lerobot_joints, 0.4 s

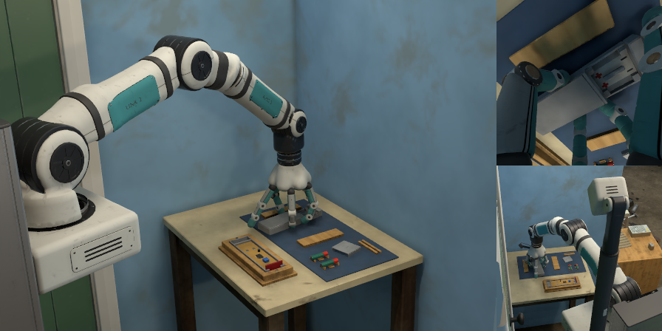R joints -8 70 58 0 52 105, 744 94 18, 0 0 -100, -12 -99 0, 50, tips 0 -32 146, 99 -32 140, 19 27 146, -18 27 146, -99 -32 140. Torso joints 740. Camera -486 -1097 828, 63 69 -36, 72 -69 -4
{"j1.pos": -7.8, "j2.pos": 69.9, "j3.pos": 57.9, "j4.pos": 0.0, "j5.pos": 52.1, "j6.pos": 104.9, "grip.pos": 31, "thumb_x.pos": 0.0, "thumb_y.pos": -32.4, "thumb_z.pos": 145.8, "index_x.pos": 99.1, "index_y.pos": -32.2, "index_z.pos": 140.0, "middle_x.pos": 18.6, "middle_y.pos": 27.4, "middle_z.pos": 145.7, "ring_x.pos": -18.4, "ring_y.pos": 27.4, "ring_z.pos": 145.7, "little_x.pos": -99.0, "little_y.pos": -32.1, "little_z.pos": 140.5, "t1.pos": 740.1}

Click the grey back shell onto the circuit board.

{"j1.pos": -7.8, "j2.pos": 65.6, "j3.pos": 62.9, "j4.pos": 0.0, "j5.pos": 49.3, "j6.pos": 102.9, "grip.pos": 22, "thumb_x.pos": 0.0, "thumb_y.pos": -6.7, "thumb_z.pos": 133.0, "index_x.pos": 92.6, "index_y.pos": -30.4, "index_z.pos": 143.6, "middle_x.pos": 6.9, "middle_y.pos": 7.6, "middle_z.pos": 135.9, "ring_x.pos": -6.7, "ring_y.pos": 7.5, "ring_z.pos": 135.9, "little_x.pos": -96.7, "little_y.pos": -31.0, "little_z.pos": 141.7, "t1.pos": 740.2}
